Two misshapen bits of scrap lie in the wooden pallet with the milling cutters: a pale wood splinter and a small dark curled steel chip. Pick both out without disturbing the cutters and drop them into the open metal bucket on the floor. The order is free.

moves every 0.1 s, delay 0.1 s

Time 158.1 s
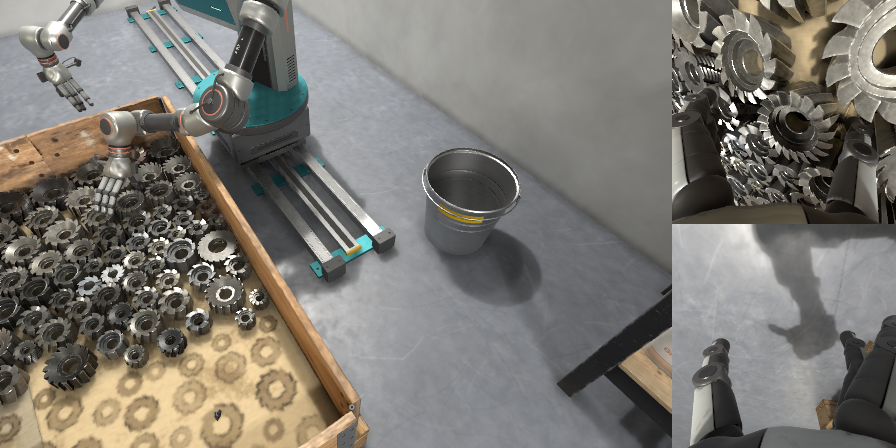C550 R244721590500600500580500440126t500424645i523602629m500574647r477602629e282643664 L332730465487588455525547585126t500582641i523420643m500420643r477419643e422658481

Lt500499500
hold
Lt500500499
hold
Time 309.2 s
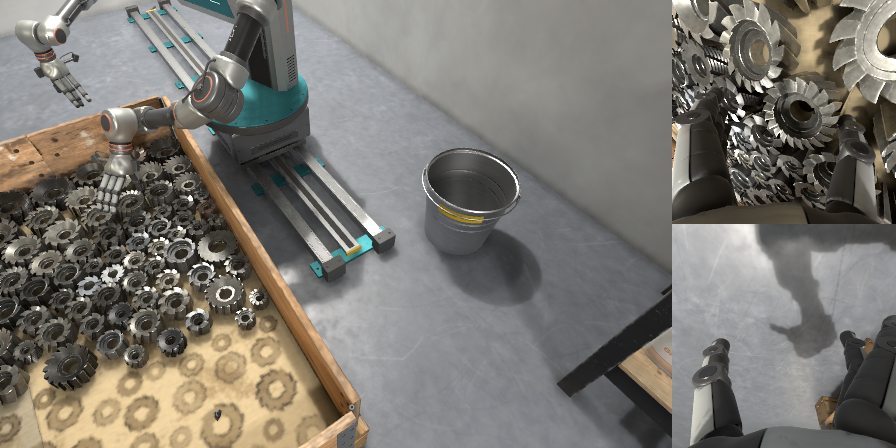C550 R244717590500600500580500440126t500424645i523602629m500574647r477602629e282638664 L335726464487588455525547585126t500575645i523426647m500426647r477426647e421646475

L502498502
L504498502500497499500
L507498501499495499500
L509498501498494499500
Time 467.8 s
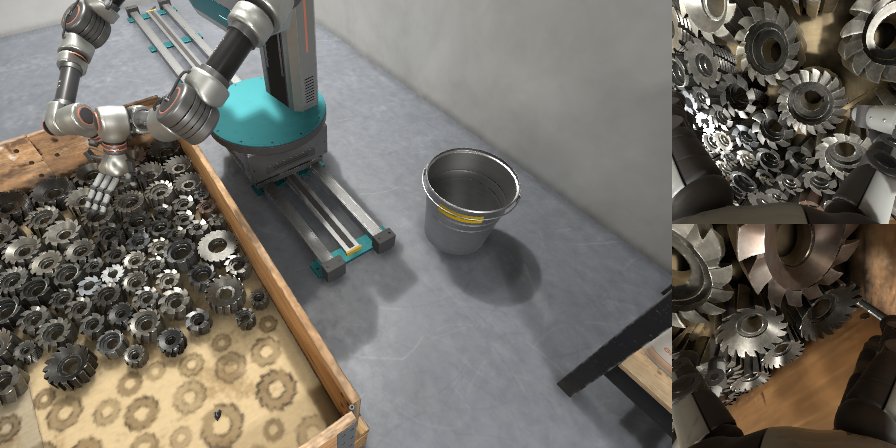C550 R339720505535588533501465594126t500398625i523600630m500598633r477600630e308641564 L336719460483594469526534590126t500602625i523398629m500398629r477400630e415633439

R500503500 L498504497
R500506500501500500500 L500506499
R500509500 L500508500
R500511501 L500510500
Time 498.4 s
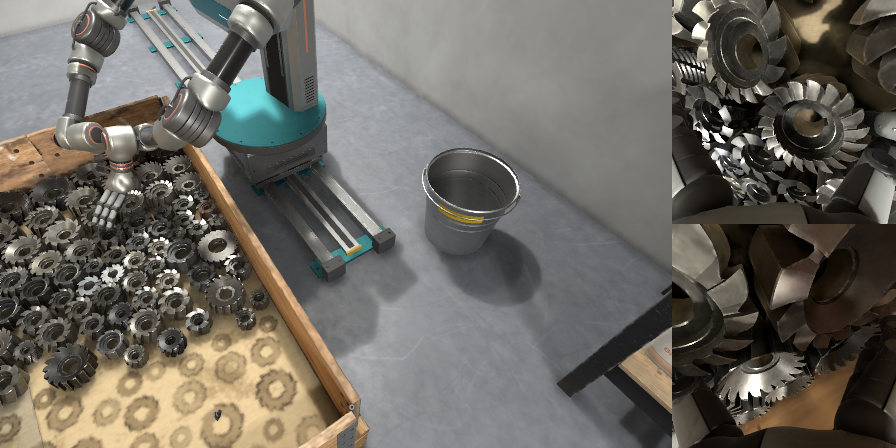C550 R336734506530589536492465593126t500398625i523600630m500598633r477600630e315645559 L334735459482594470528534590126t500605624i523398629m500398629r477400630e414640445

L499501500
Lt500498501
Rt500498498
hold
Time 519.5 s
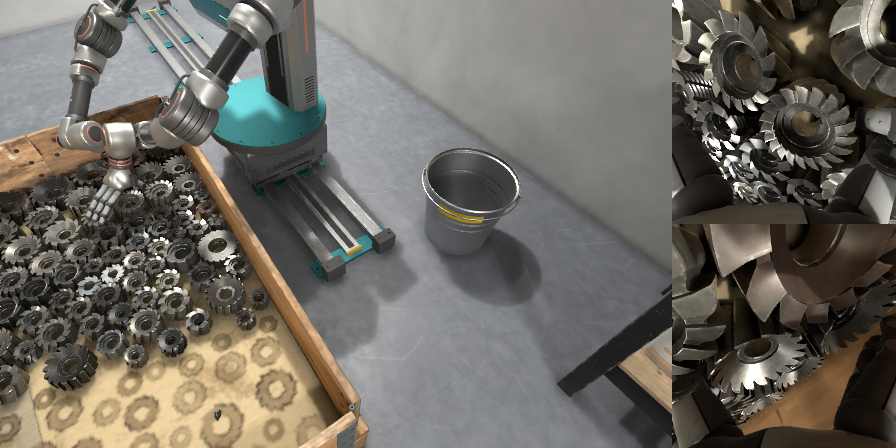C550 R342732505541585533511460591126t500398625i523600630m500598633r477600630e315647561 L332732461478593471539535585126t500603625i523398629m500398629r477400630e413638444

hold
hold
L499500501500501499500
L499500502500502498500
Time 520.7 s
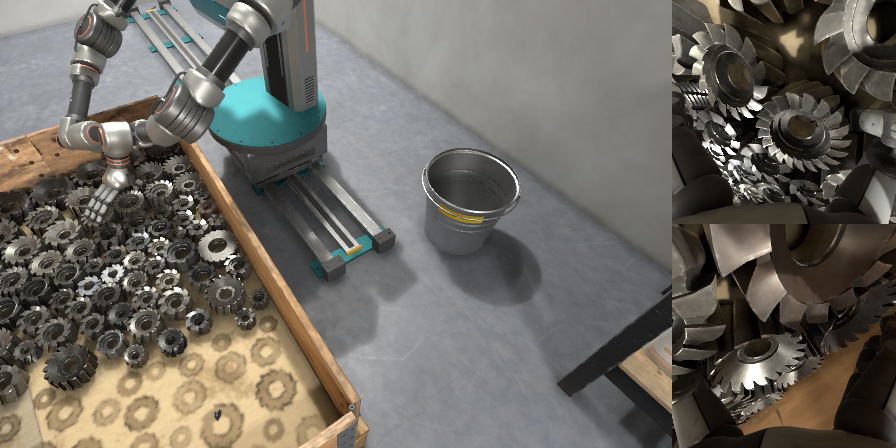C550 R342732505541585533511460591126t500397625i523600630m500598633r477600630e315647561 L332733463482594471546534582126t500603625i523398629m500398629r477400630e410638446

L500501500
hold
hold
hold
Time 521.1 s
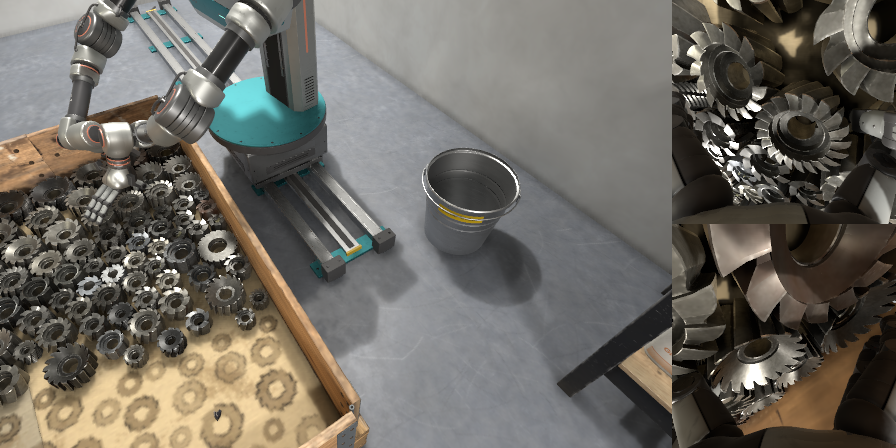C550 R342732505541585533511460591126t500397625i523600630m500598633r477600630e315647561 L332734463481594471546534582126t500603625i523398629m500398629r477400630e410638446

hold
L501500500
hold
L501501500
hold
L501501499
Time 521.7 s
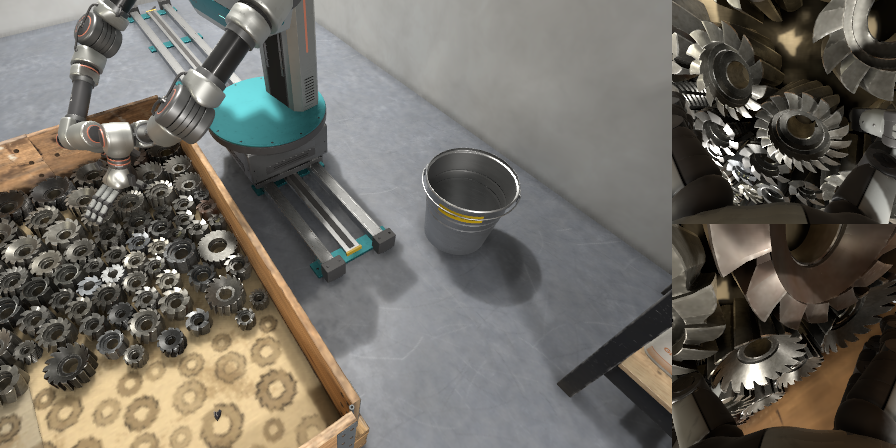C550 R342732505541585533511460591126t500397625i523600630m500598633r477600630e315647561 L332734463482594471546534582126t500603625i523398629m500398629r477400630e410638446

L500501499e498497499
L500501500
hold
hold
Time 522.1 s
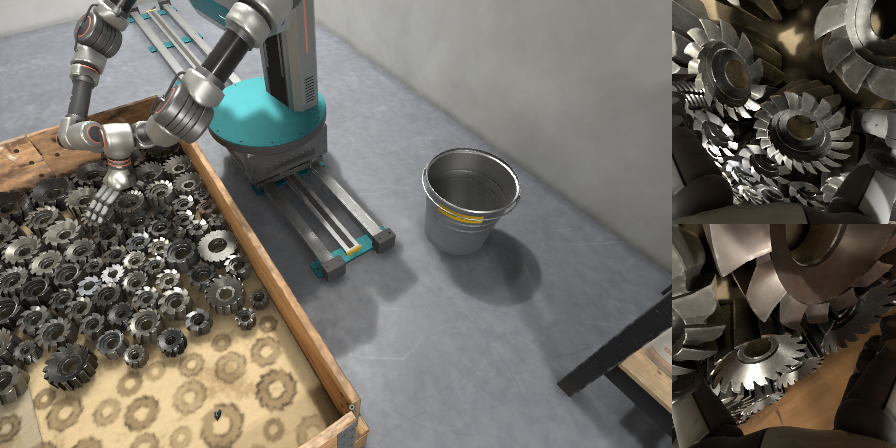C550 R342732505541585533511460591126t500397625i523600630m500598633r477600630e315647561 L332734462481594471546534582126t500603625i523398629m500398629r477400630e410638446

hold
L500501500
hold
L499501501
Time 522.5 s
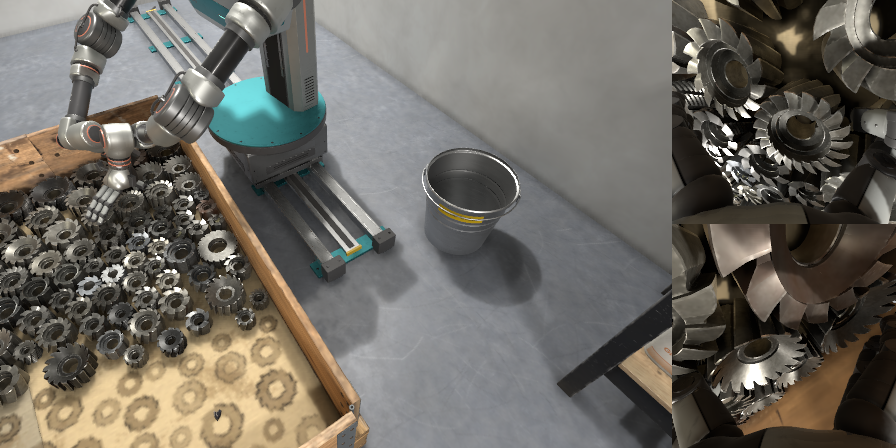C550 R342732505541585533511460591126t500397625i523600630m500598633r477600630e315647561 L332734462482594471546534582126t500603625i523398629m500398629r477400630e410638446

hold
L499500500
hold
L498500499
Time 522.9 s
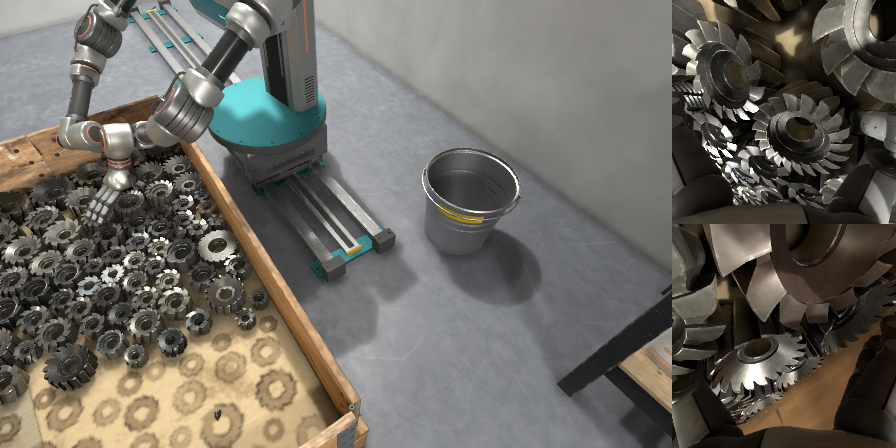C550 R342732505541585533511460591126t500397625i523600630m500598633r477600630e315647561 L332734463482594471546534582126t500603625i523398629m500398629r477400630e410638447

hold
hold
hold
hold
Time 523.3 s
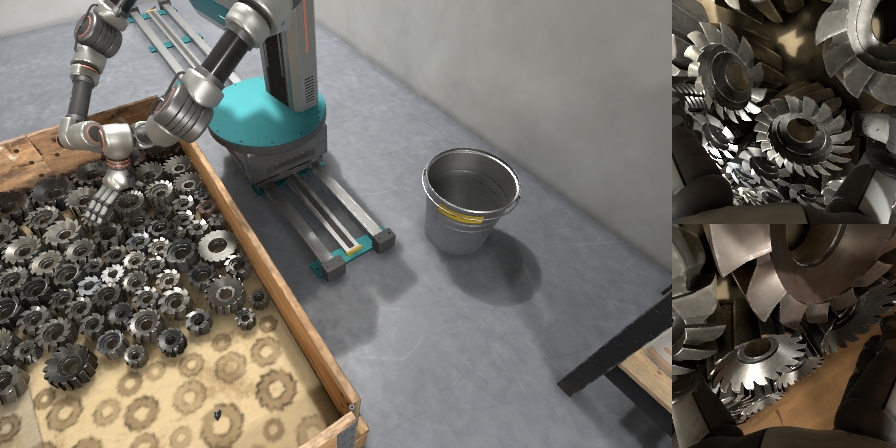C550 R342732505541585533511460591126t500397625i523600630m500598633r477600630e315647561 L331734462482594471546534582126t500603625i523398629m500398629r477400630e409638447

hold
L499500500
hold
L499500500
Rt500501500
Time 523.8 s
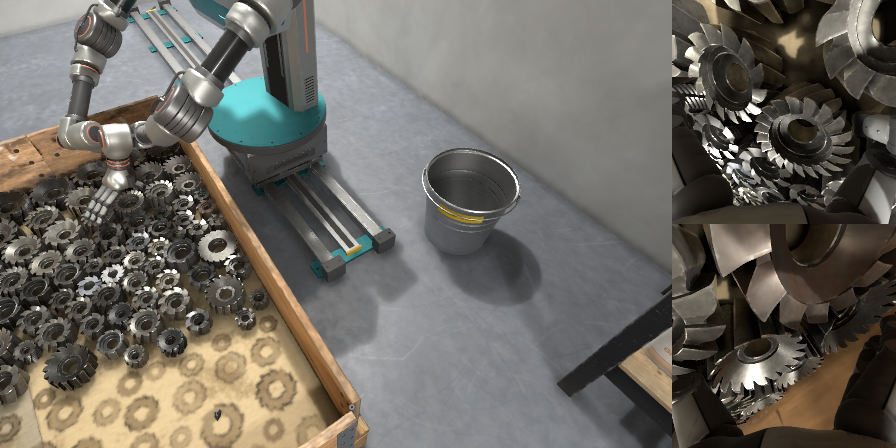C550 R342732505541585533511460591126t500397625i523600630m500598633r477600630e315647561 L331734462482594471546534582126t500603625i523398629m500398629r477400630e409638447

hold
hold
hold
R500501499 L499499500t500499500
hold
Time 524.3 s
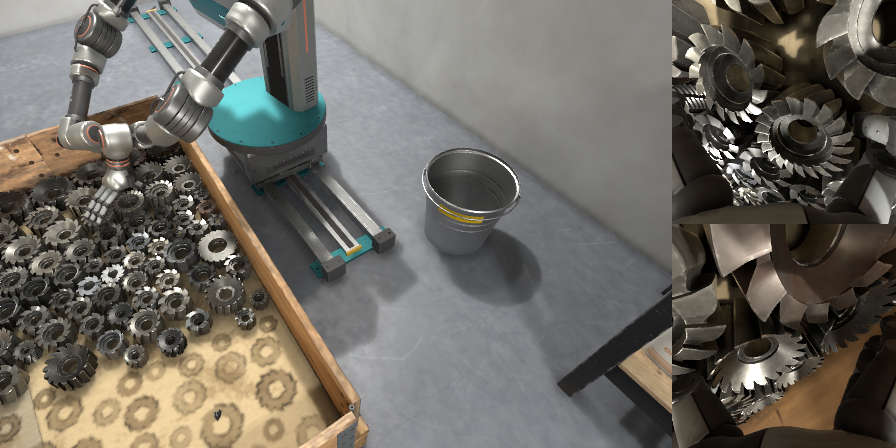C550 R342732505541585533511460591126t500398625i523600630m500598633r477600630e315647561 L331734462482594471546534582126t500603625i523398629m500398629r477400630e409638447

R500500500t500499500 L499499499
L499499499
L499499499
L499499500
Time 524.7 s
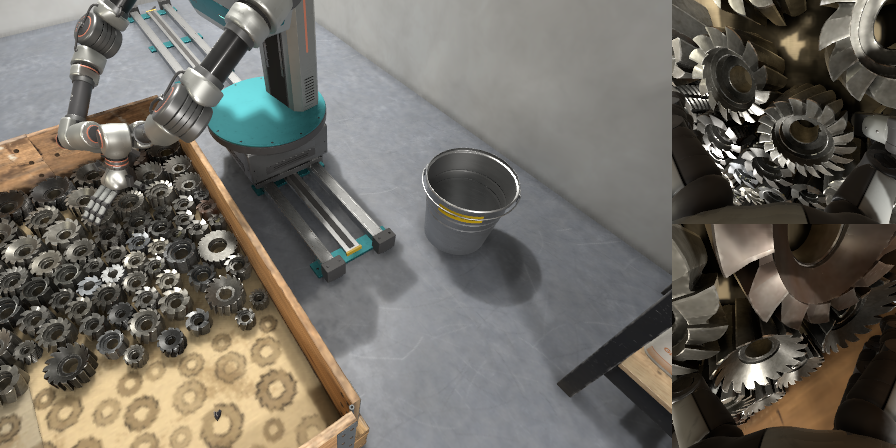C550 R342732505541585533511460591126t500397624i523600630m500598633r477600630e315647561 L330734462482594471546534582126t500602625i523398629m500398629r477400630e409638447

L499499500t500501500
R499500500
hold
hold
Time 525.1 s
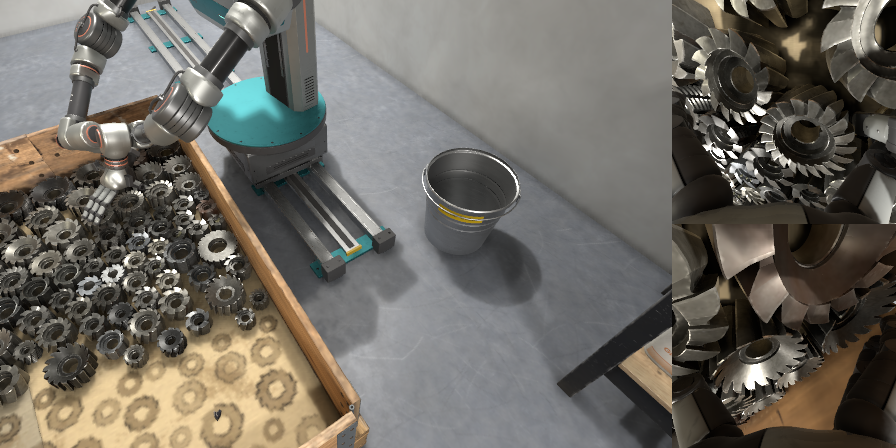C550 R342732505541585533511460591126t500397625i523600630m500598633r477600630e315647561 L330734462481594471546534582126t500603625i523398629m500398629r477400630e409637447

hold
L500501500
L499501500
L499501500
L499501500
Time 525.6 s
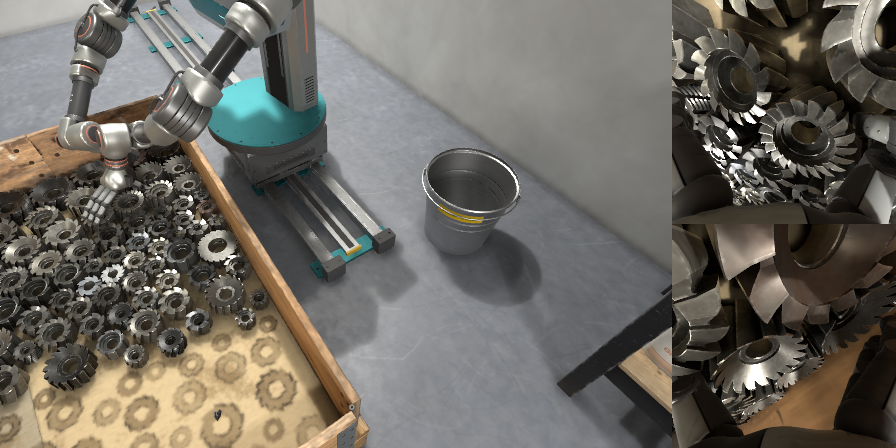C550 R342732505541585533511460591126t500397625i523600630m500598633r477600630e315647560 L330734462482594471546534582126t500603625i523398629m500398629r477400630e409638447

L499501500
L499501499
hold
L499500500
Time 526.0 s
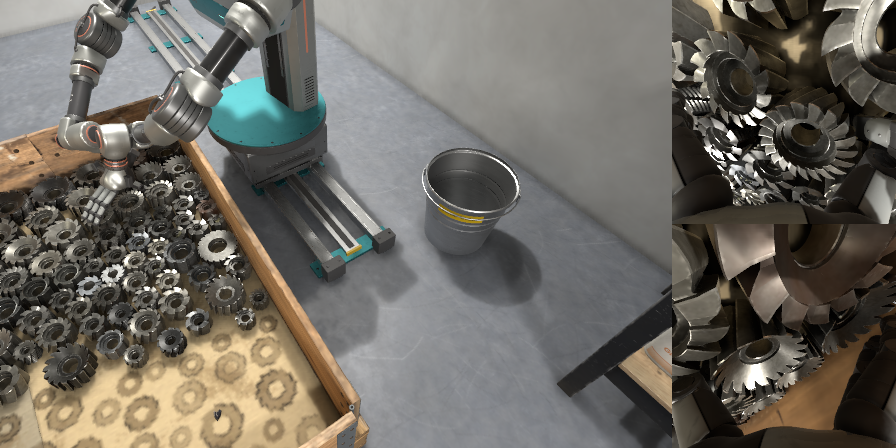C550 R342732505541585533511460591126t500397625i523600630m500598633r477600630e315647560 L330734462482594471546534582126t500603625i523398629m500398629r477400630e408638448

L499500500
hold
hold
Rt500501500 Lt500499500
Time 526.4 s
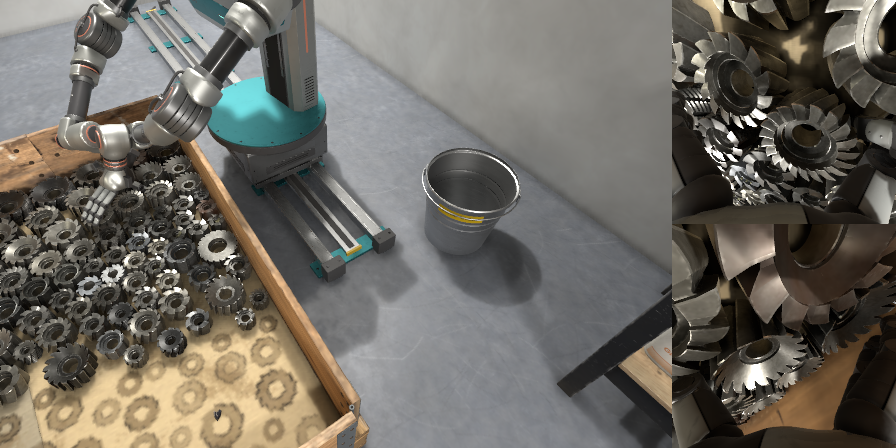C550 R342732505541585533511460591126t500397625i523600630m500598633r477600630e315647560 L329734462482594471546534582126t500603625i523398629m500398629r477400630e408638448

hold
R501500500 L499500499
L498500499
hold
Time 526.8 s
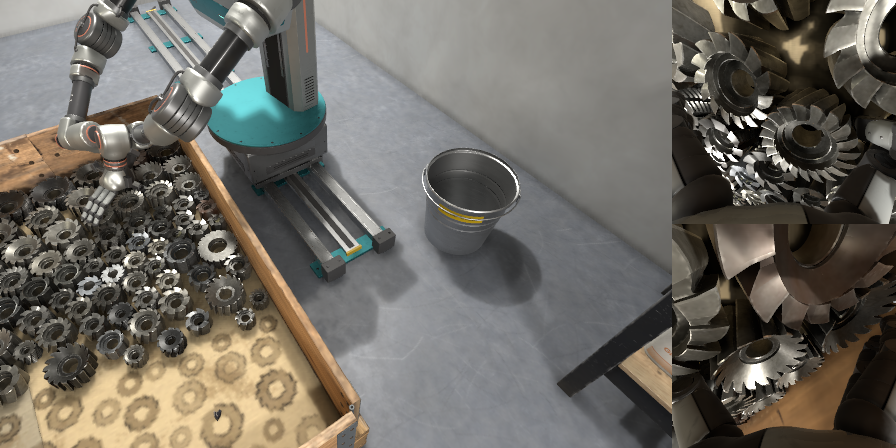C550 R342732505541585533511460591126t500398625i523600630m500598633r477600630e315647560 L329734462482594471546534582126t500602625i523398629m500398629r477400630e408638448

L499500499
hold
hold
hold
R501498501t500499500 L499498499
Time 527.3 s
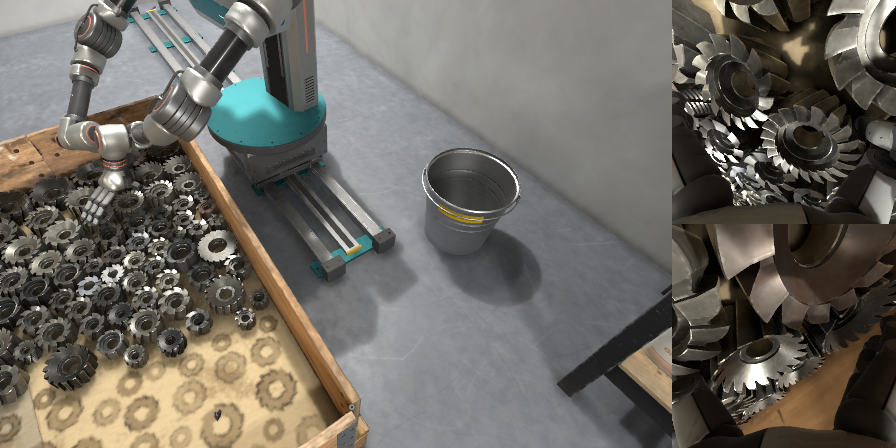C550 R342732505541585533511460591126t500398625i523600630m500598633r477600630e315647561 L329734462482594471547534582126t500602625i523398629m500398629r477400630e408638448

R501492501e500493501 L499493499e499491501
R501487500e501487500 L500487499e499485501
R501487500t500501501e502487499 L500487500t500501500e500486501
R501494500500499500500e501493500 L500494500e500494501
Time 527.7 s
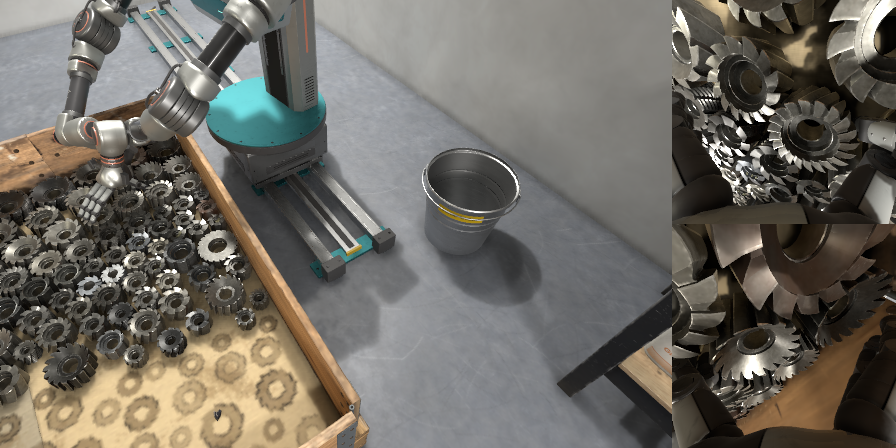C550 R342728505541585533511460591126t500396624i523600630m500598633r477600630e315643561 L329730461481594471547534582126t500603625i523398629m500398629r477400630e408633448

Re501498500
Rt500502502 Lt500499501
R500499500
Rt500502501
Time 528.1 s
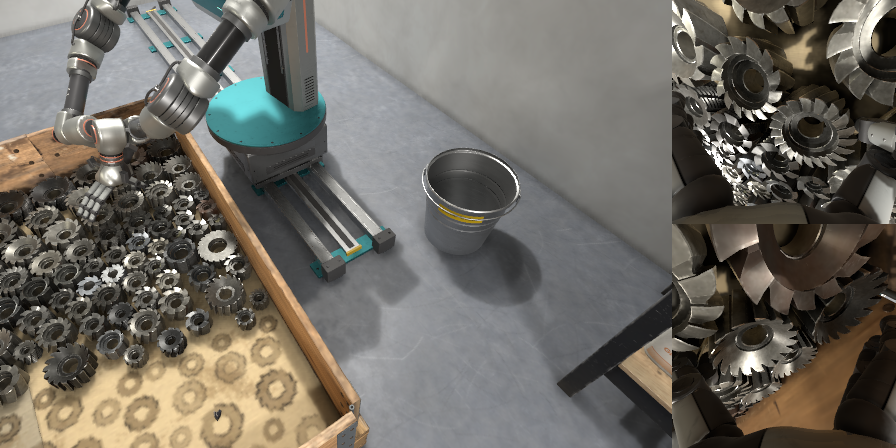C550 R342727505540585533511460591126t500397624i523600630m500598633r477600630e315642561 L329730461481594471547534582126t500604624i523398629m500398629r477400630e408633448

hold
Lt500498502
hold
hold
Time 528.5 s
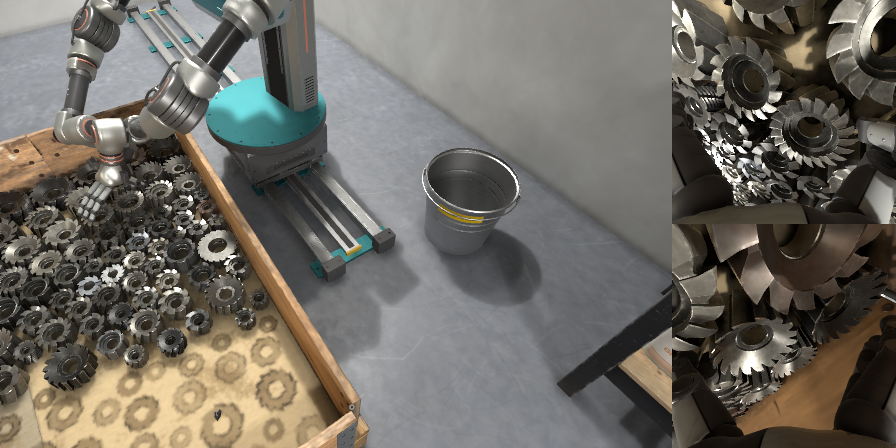C550 R342727505540585533511460591126t500398625i523600630m500598633r477600630e315642561 L329729461482594471547534582126t500604624i523398629m500398629r477400630e408633448

Lt500497502
Rt500501501 L499500499
hold
hold
hold
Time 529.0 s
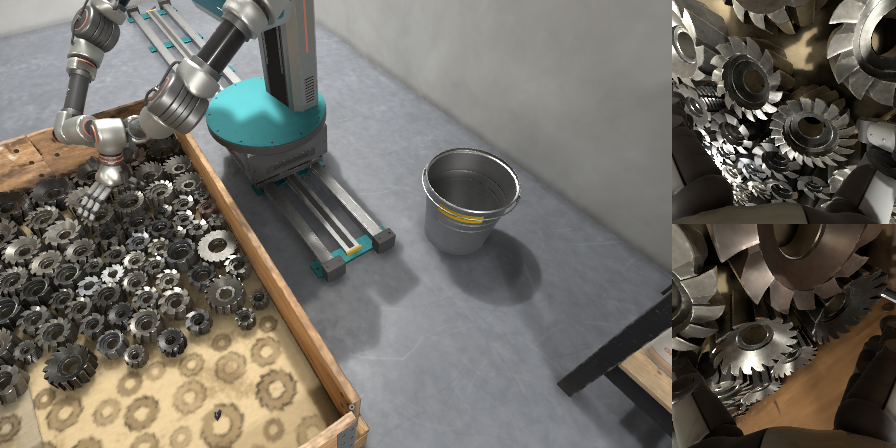C550 R342727505540585533511460591126t500397625i523600630m500598633r477600630e315642561 L329729461482594471547534582126t500603624i523398629m500398629r477400630e408633448

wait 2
R501498501 L499498499
R501491501e500491500 L499491499e499492501
R501483501e500482500 L499483499e499483501
R501478501e500478500 L499477500e500478500
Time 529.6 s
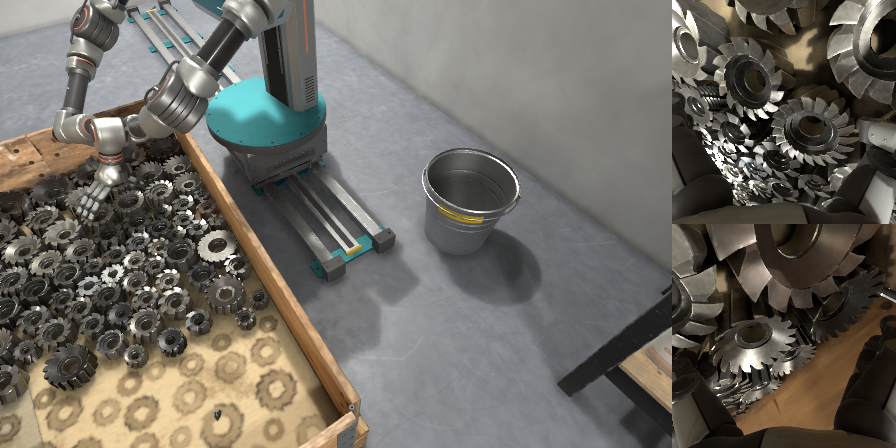C550 R342725505540585533511460591126t500397624i523600630m500598633r477600630e314641561 L329728461482594471547534582126t500603625i523398629m500398629r477400630e408631448

R501477501e499479501 L499477500e500478499
R501479500e500480500 L499479499e500480500
R501484500t500502502e503482499 L500484499e500483502
Re504489498 Le499490503
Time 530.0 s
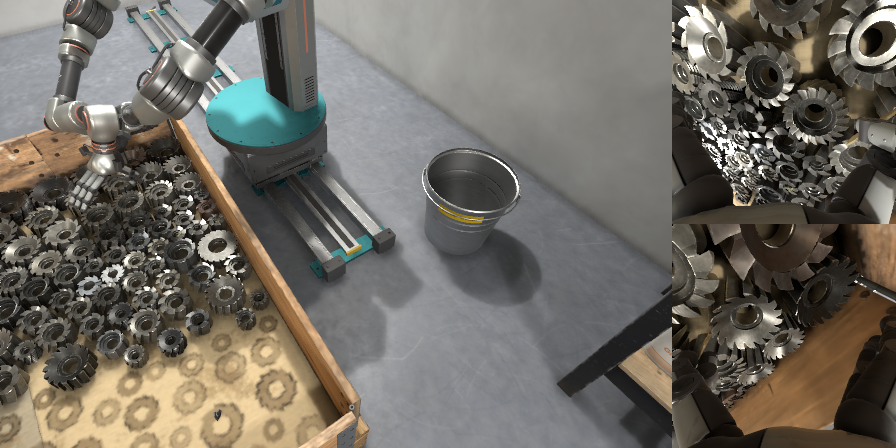C550 R342714505540586533512460591126t500397624i523600630m500598633r477600630e314629561 L329717461481594471547534582126t500603625i523398629m500398629r477400630e408620448

R501499501 L499499500
hold
hold
Lt500497503
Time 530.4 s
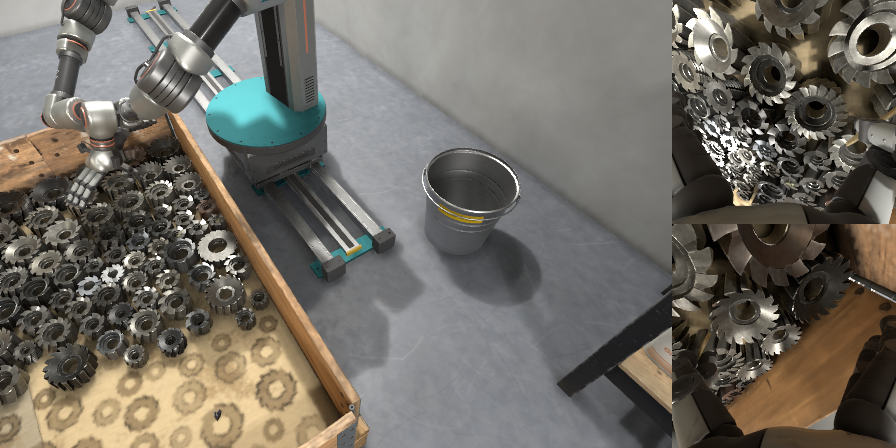C550 R342714505540585533512460591126t500397624i523600630m500598633r477600630e315629561 L328716461482594471547534582126t500603625i523398629m500398629r477400630e407619448

hold
hold
R501497501e501497500 L500497499e500498500
R501492500e501492500 L500492499e500493500
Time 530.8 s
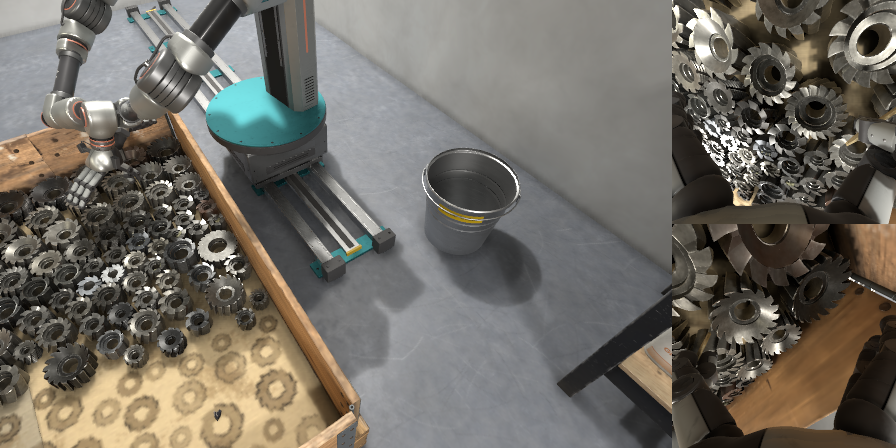C550 R342713505540585533512460591126t500397624i523600630m500598633r477600630e315628561 L329716461482594471547534582126t500603625i523398629m500398629r477400630e408618448

R501486500e501486500 L499486499e500487501
R501481501t500503503e500481500 L499481499t500497502e500482500
R501476501e498478501 L500476500e500478499
R501475501e498478501 L500475500e500477498
